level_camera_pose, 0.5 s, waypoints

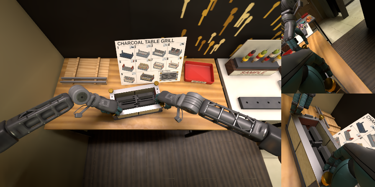R 121 696 240, -1 100 2, -75 -2 66, 35, tips 15 22 125, 24 72 125, 6 72 125, -10 41 66. L -152 695 191, 2 100 -1, -100 2 9, 35, tips 15 -22 124, 24 -72 125, 6 -72 125, -10 -40 66. Base. Head 1 66. Camera 825, 0 91 40, 100 0 0
R530674310499600502425498566035t500500500i500500500m500500500r500500500 L462674298502600499400502509035t500500500i500500500m500500500r500500500 B500500500 E500500

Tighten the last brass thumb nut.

R530674311498600500400498500035m500501500r500500499 L462674298502600501419502442036i500499500
